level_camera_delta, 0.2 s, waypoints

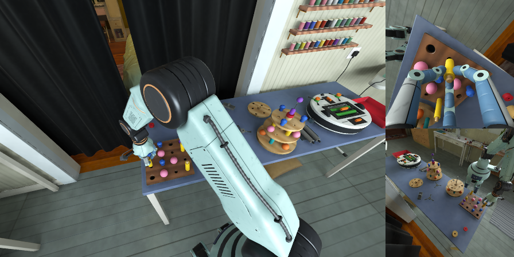R -216 656 393, 0 100 0, -27 0 96, 16, tips 0 -16 146, 13 8 146, -14 8 146. Base. Camera 745, 0 74 67, 100 0 0

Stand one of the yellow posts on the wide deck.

R511475503500500500486t500511494i486491491m516492491
